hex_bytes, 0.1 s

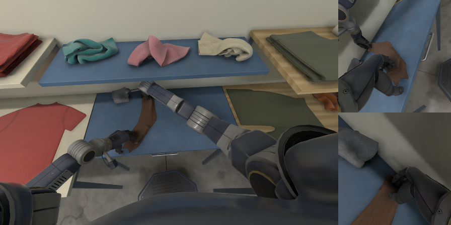R -149 645 525, 0 100 0, -28 0 96, 27, tips 15 28 124, 21 71 125, 4 69 125, -13 65 122, -28 67 109. L -216 643 197, 1 100 1, -58 1 -81, 68, tips 15 -6 124, 21 -88 125, 3 -89 125, -12 -88 122, -28 -90 109. Base. Head -10 58. Camera 1463, 0 85 53, 100 0 0

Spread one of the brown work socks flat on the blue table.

800800800800800800BAE80080080080080080080080080080080080080080080080B81680A80080080052A80080080080B80C7FF800800800800800800800800800800800800800800
